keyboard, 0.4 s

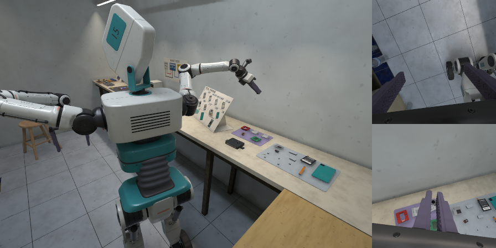R 483 289 1160, 75 63 20, 25 0 -97, 10. L -592 530 826, 0 100 0, 88 0 48, 128. Base. Camera 1446, 1 42 91, 100 -2 0

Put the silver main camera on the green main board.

R> w1 x1 B 46 6 13.3
